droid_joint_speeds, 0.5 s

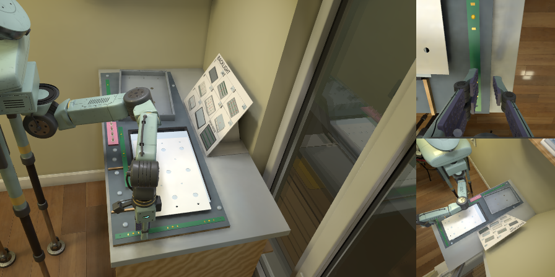R joints 14 108 88 88 -108 -93 -101, 503 -472 50, -1 0 -100, -3 -100 0, 24. Torso joints 618. Base. Camera 396 -1060 913, 32 71 -63, 94 -31 13

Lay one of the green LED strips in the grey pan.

[0.00, -0.04, 0.02, 0.02, 0.04, 0.03, -0.01, 0.80, 0.000, 0.000, 0.000, 0.000]
